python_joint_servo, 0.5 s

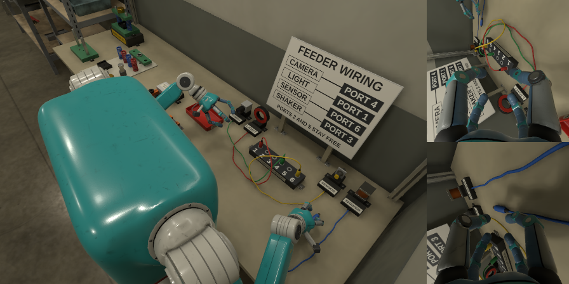R joints 0 25 -24 112 -1 -56 -89, 465 -256 58, 76 5 -65, -39 83 -40, 38, tips 0 -26 123, 26 0 123, 0 26 123, -25 0 123. L joints 9 19 3 117 61 -84 5, 437 198 187, 41 -71 -58, -81 1 -59, 56, tips 0 35 123, 34 0 123, 0 -34 123, -34 0 123. Torso joints 600. Base. Camera -38 -397 902, 38 54 -75, 82 -57 1
right.servo_j([0.007, 0.441, -0.423, 1.951, -0.020, -0.983, -1.550])
right.gripper.move(0.038)
right.move_thumb(0.000, -0.026, 0.123)
right.move_index(0.026, 0.000, 0.123)
right.move_middle(0.000, 0.026, 0.123)
right.move_ring(-0.025, 0.000, 0.123)
left.servo_j([0.149, 0.328, 0.047, 2.039, 1.073, -1.458, 0.081])
left.gripper.move(0.056)
left.move_thumb(0.000, 0.035, 0.123)
left.move_index(0.034, 0.000, 0.123)
left.move_middle(0.000, -0.034, 0.123)
left.move_ring(-0.034, 0.000, 0.123)
torso.move(0.600)
base.move(0.000, 0.000, 0.000)

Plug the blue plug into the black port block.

right.servo_j([-0.024, 0.438, -0.429, 1.952, -0.084, -0.957, -1.730])
right.move_ring(-0.026, 0.000, 0.123)
left.servo_j([0.148, 0.328, 0.047, 2.039, 1.072, -1.458, 0.080])
left.move_middle(0.000, -0.035, 0.123)
left.move_ring(-0.035, 0.000, 0.123)
